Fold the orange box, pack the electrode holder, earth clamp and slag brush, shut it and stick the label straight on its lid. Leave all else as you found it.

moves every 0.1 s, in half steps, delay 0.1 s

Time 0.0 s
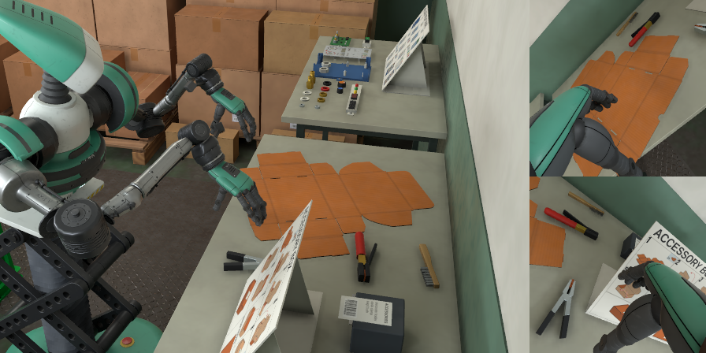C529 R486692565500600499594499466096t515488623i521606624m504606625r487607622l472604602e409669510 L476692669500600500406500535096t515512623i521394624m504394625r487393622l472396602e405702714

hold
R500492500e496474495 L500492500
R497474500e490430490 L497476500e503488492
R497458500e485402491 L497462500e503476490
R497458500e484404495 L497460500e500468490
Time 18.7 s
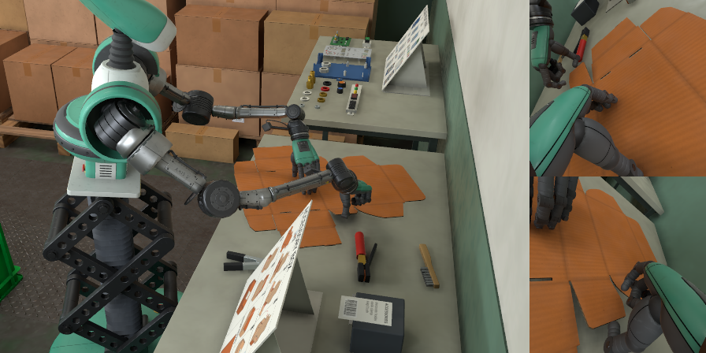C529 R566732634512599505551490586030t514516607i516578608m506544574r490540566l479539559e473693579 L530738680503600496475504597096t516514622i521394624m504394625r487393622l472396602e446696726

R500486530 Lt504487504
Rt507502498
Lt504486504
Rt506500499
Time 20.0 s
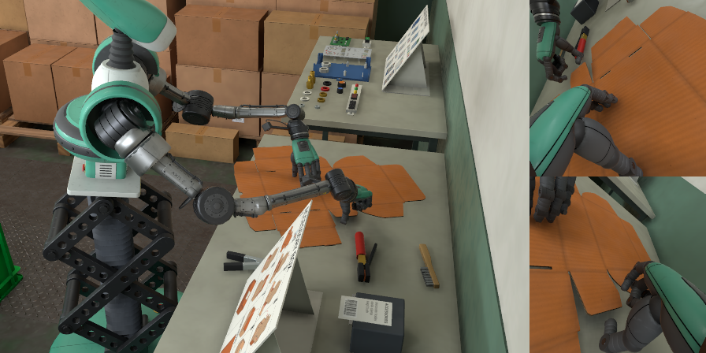C529 R566739628516598514550480584030t517516607i516578608m506544574r490540566l479539559e470697576 L530738680503600497475504597096t516512623i521394624m504393625r487393622l472396602e446696726

R504522518
R500504526 Lt503486503
R500494530 Lm499512502
R501482528
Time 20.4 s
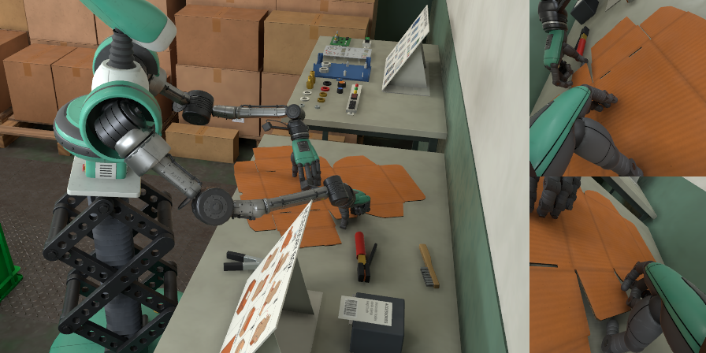C529 R565740632517598514550479584030t516516607i516578608m506544574r490540566l479539559e469698578 L530738680503600497475504597096t516513623i521394624m504393625r487393622l472396602e446696726

R502470524 Lt502485504
R501458528 Lt502484504
R501456538
R500460556495504504500 Lm500512503
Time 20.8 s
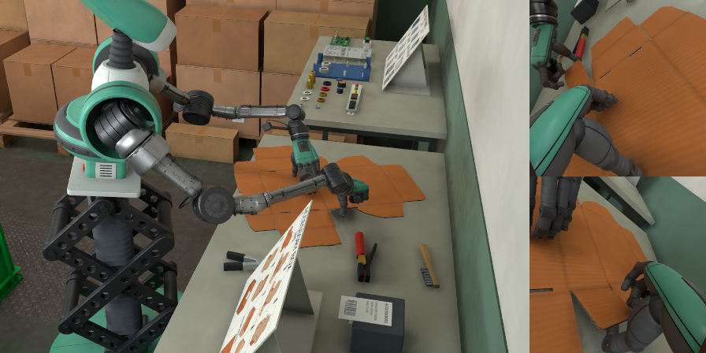C529 R565731638517598514550479584030t516516607i516578608m506544574r490540566l479539559e470697579 L530738680503600497475504597096t515514623i521394624m504393625r487393622l472396602e446696726

R498468569490512507500 Lt502483504
R497486579488518509500
R496504580488520509500
R495526575492520507500
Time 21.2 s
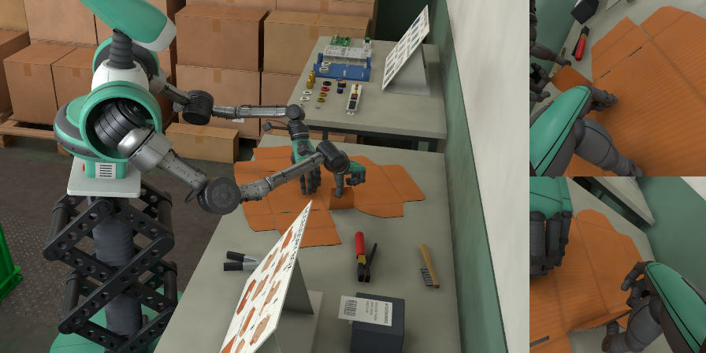C529 R563727653513599506559488580030t516515607i516578608m506544574r490540566l479539559e473694588 L530738680503600497475504597096t515513623i521394624m504393625r487393622l472396602e446696726

R497544566496520502500 Lt502483504m499513503
R501562551499520502500
R502572537500518500500
R503558520500512500500
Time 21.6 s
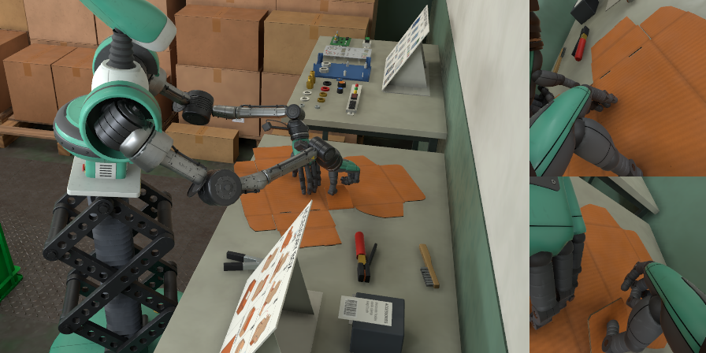C529 R562737663512599503570490571030t516516607i516578608m506544574r490540566l479539559e472695596 L530738680503600497475504597096t515513623i521394624m504393625r487393622l472396602e446696726

R504530508 Lt502483504m500514503
R505470504 Lt502482504
R506414502
R505378484500498500500t500499500e525474461
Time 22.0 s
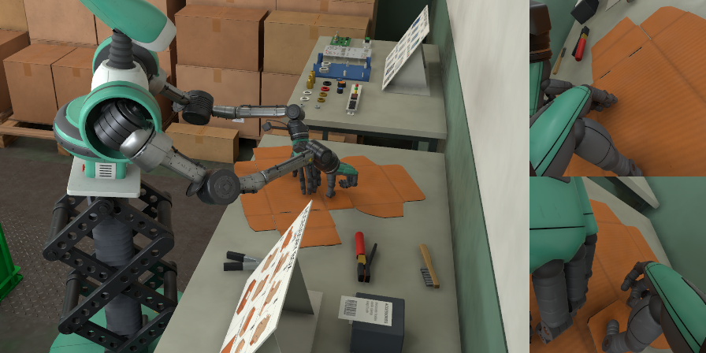C529 R561731665512599502571489569030t516516607i516578608m506544574r490540566l479539559e472695596 L530738680503600497475504597096t516513623i521394624m504393625r487393622l472396602e446696726

R495386458499496502500e528468431
R484432419499492502500e508488405 Lt501483504m499515503
R474482386500486503500 Lt501484504
R469520367500484503500
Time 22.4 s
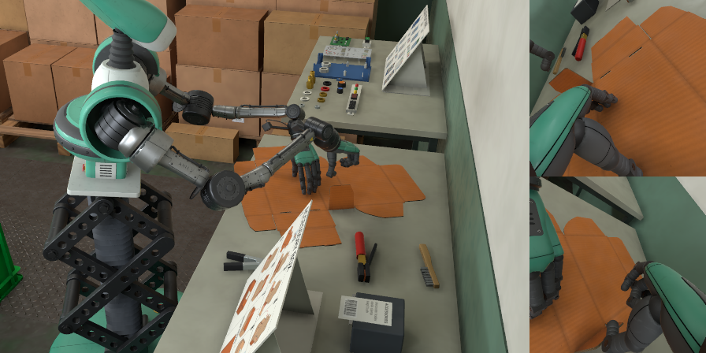C529 R557715650513599503568489573031t516515607i516578608m506544574r490540566l479539559e474693579 L530738680503600497475504597096t515513623i521394624m504393625r487393622l472396602e446696726

R468528362500484503500 Lt501485504
R468528362500484503500
R468528362500484503500
R468528364500484503500
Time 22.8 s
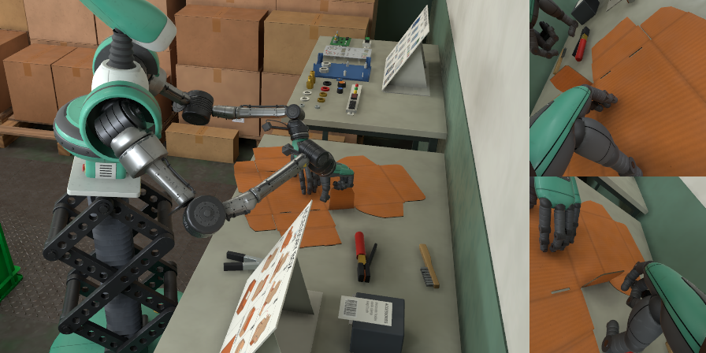C529 R550720622513599505560489580031t516515607i516578608m506544574r490540566l479539559e462696557 L530738680503600496475504597096t515513623i521394624m504393625r487393622l472396602e446696726

R469530367499484504500 Lt501485504m500515503
R476546390499486502500
R484568419499490502500
R492584458500494503500 Lt501484504
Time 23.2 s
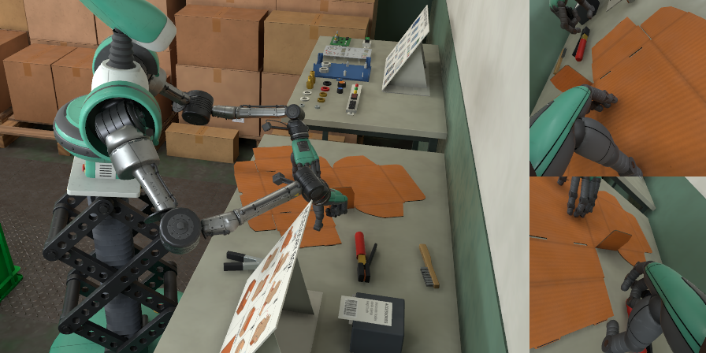C529 R543729599512599505552489585031t516515607i516578608m506544574r490540566l479539559e451695544 L530738680503600496475504597096t515513623i521394624m504393625r487393622l472396602e446696726

R500586487
R502568507
R503544510 Lm499516502
R503522515
